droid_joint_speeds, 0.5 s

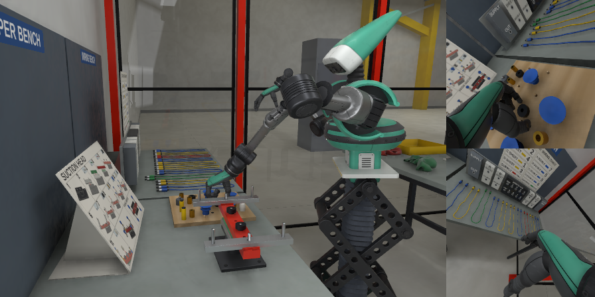R joints 18 55 38 114 64 -111 0, 377 -481 304, 0 0 -100, 100 0 0, 96, tips 15 -12 123, 21 106 124, 4 106 125, -13 107 122, -28 104 102. L joints -66 134 38 108 41 -35 88, 512 202 16, 1 1 -100, -99 12 -1, 24, tips 15 -20 124, 15 -74 125, 6 -44 74, -10 -40 66, -21 -39 60. Torso joints 310. Base. Camera 279 1348 463, 18 -96 -20, -98 -18 1

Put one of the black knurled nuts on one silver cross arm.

[0.00, 0.00, 0.00, 0.00, 0.00, 0.00, 0.00, 0.00, 0.000, 0.000, 0.000, 0.000, 0.000, 0.000, 0.000, 0.000, 0.000, 0.000, 0.000, 0.000, 0.000, 0.000, 0.000, -0.01, -0.01, 0.01, 0.01, -0.04, 0.00, 0.02, 1.00, 0.000, -0.028, -0.003, 0.002, 0.024, -0.003, 0.000, 0.001, -0.005, 0.002, -0.001, -0.004, -0.001, 0.000, -0.005, 0.000, 0.000, 0.000, 0.000]
